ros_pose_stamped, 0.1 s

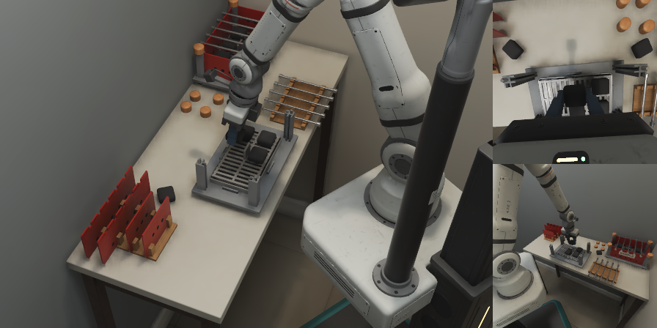R 453 167 112, 13 8 -99, 54 -84 0, 39. Base. Camera -520 819 1271, 56 -39 -73, -57 -82 0
pose: {position: {x: 0.4534, y: 0.1669, z: 0.1115}, orientation: {x: -0.956, y: -0.282, z: -0.072, w: 0.022}}
gripper: {position: 0.0389}
base: {forward: 0.0000, left: 0.0000, turn_left: 0.000}

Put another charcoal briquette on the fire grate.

pose: {position: {x: 0.4531, y: 0.1664, z: 0.0872}, orientation: {x: -0.957, y: -0.282, z: -0.072, w: 0.022}}
gripper: {position: 0.0370}
base: {forward: -0.0002, left: 0.0000, turn_left: 0.000}
